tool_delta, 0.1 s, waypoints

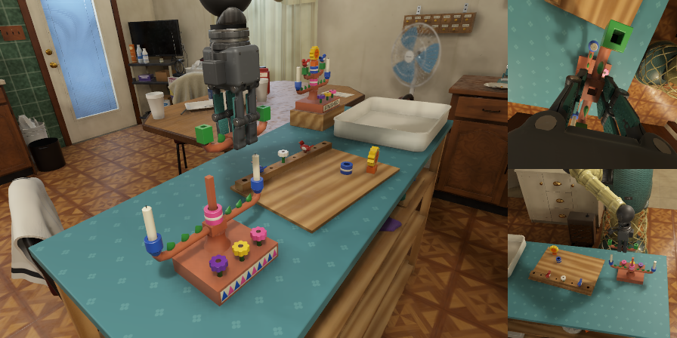R -39 186 531, 1 100 -1, 73 -1 -68, 28. Camera 436, -2 44 90, 100 5 0

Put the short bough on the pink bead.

R437490520501500499494
